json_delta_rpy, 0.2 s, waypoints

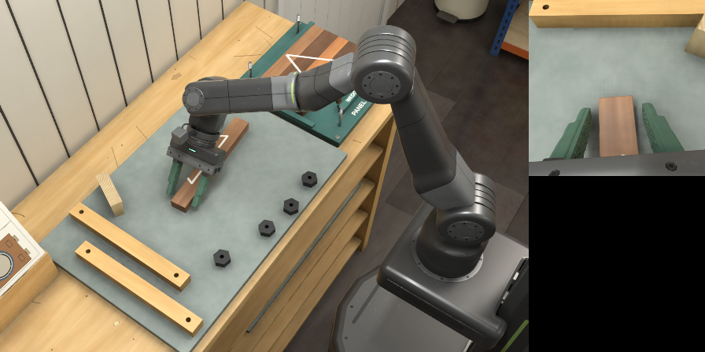R 563 318 40, -7 64 -77, 99 11 0, 53. Base. Camera -26 854 1175, 34 -48 -81, -82 -58 0

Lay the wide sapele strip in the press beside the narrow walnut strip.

{"arm": {"position": {"x": -0.7, "y": -0.4, "z": -3.9}, "rotation": {"roll": -0.1, "pitch": 0.0, "yaw": 0.0}}}
